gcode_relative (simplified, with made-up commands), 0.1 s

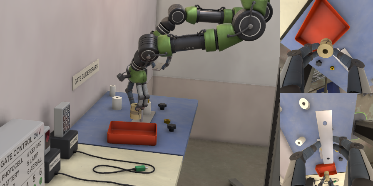R 435 -149 197, -3 0 -100, -100 0 3, 25, tips 0 -20 144, 12 22 146, -12 21 146. L 463 195 118, -2 1 -100, 70 -72 -3, 30, tips 0 22 144, 12 -25 146, -12 -24 146. Base. Camera 161 1812 633, 17 -95 -27, -98 -19 4

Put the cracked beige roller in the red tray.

T1 G91 G1 X0.0 Y0.0 Z0.0 A0.0 B0.0 C0.0 S10.0
T2 G91 G1 X0.0 Y2.7 Z-1.5 A0.0 B0.0 C0.0 S14.9
